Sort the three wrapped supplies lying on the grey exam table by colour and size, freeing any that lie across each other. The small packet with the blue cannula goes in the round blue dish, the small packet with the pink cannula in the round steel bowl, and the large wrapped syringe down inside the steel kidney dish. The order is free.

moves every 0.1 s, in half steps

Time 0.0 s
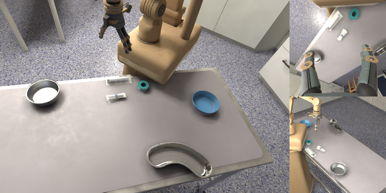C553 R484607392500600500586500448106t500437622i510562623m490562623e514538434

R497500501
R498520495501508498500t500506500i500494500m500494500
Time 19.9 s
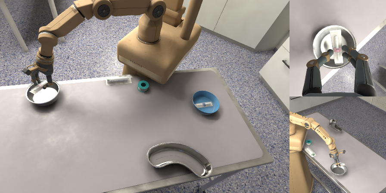C553 R407657376466591477413478545019t500483622i510516623m490517623e469585413

hold
hold
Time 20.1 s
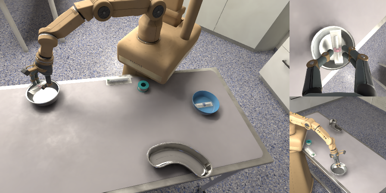C553 R406657376464591478414478546019t500483622i510516623m490517623e469586413

hold
R503522504503504499500
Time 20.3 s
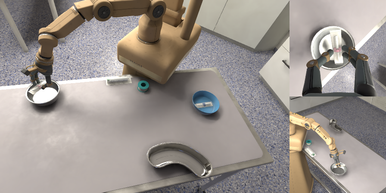C553 R406657376464591479414477546019t500483622i510516623m490517623e469586413

R505542507504508496500
R504550506
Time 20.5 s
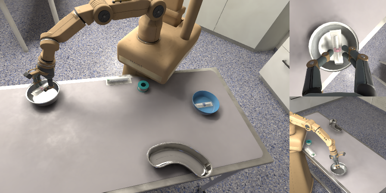C553 R407661376465592481415478548019t500483622i510516623m490517623e469590412

R501550503503502499500
R500540500
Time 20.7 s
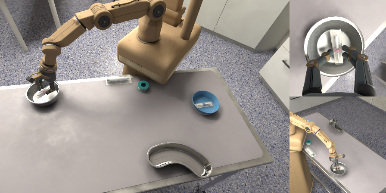C553 R407668377465592482416478549019t500483622i510516623m490517623e469595412

R500526500
R499512502
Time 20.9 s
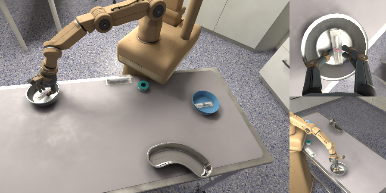C553 R407670377465592482416478549019t500483622i510516623m490517623e469598412

hold
hold
hold
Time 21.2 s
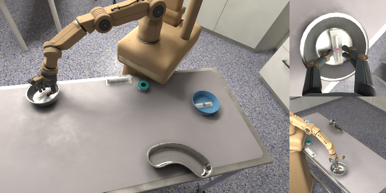C553 R407670377465592482416477549019t500483622i510516623m490517623e469598412

Rt500505498i500494498m500496499
R498498499t500501500i500499500m500499500
Rt500499500i500501500m500501500
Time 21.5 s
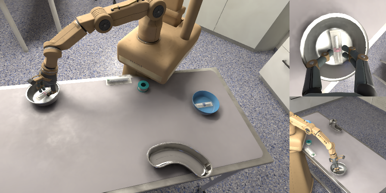C553 R407670377465592482416477549020t500482622i510516623m490517623e469598412

R500498500t500499500i500502500m500502500
Rt500498500i500503500m500503500
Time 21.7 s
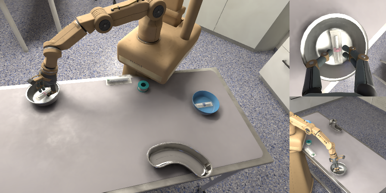C553 R407670377465592482416477549023t500481622i510517624m490518623e469598412

R500492500t500497500i500503500m500503500
R500470500t500492500i500509500m500508500
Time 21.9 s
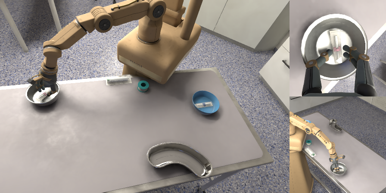C553 R407669377465592482416477549025t500480622i510519624m490520623e469597412

R507448504501502498500t500487500i500514500m500513500
R535440515505514494500t500487500i500514500m500513500
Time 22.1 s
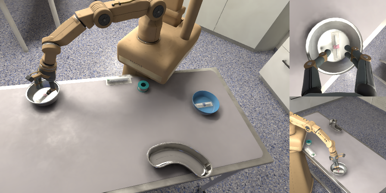C553 R408664377465592483416478549036t500474623i510525624m490525623e469590412

R567446527510526489500
R592466535513532484500
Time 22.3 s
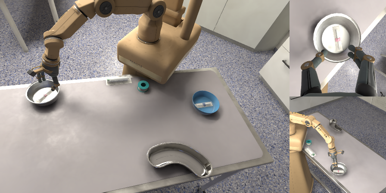C553 R415658380467594489420479556051t500467623i510532624m490532623e472578411

R603486540513536482500
R605498541513540479500t500499500
